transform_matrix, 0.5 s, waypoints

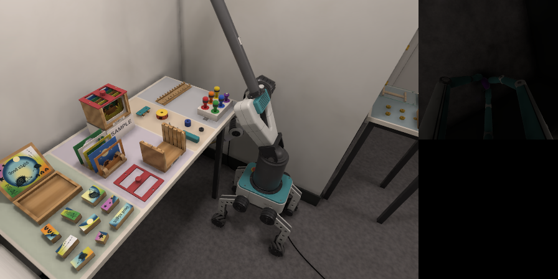R 658 -267 22, 23 -12 -97, 53 -82 23, 21, tips 0 -23 199, 5 3 199, -19 11 199. Base. Camera -86 1019 1595, 32 -67 -68, -88 -46 4
matrix: 0.817 0.529 0.229 0.658 0.563 -0.817 -0.123 -0.267 0.122 0.230 -0.966 0.022; gripper: 0.021; thumb: 0.000 -0.023 0.199; index: 0.005 0.003 0.199; middle: -0.019 0.011 0.199
base: 0.000 0.000 0.000

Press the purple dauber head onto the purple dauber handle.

matrix: 0.847 0.484 0.222 0.655 0.519 -0.842 -0.146 -0.265 0.116 0.239 -0.964 0.049; gripper: 0.005; thumb: 0.000 -0.010 0.195; index: -0.009 -0.005 0.192; middle: -0.003 0.001 0.193
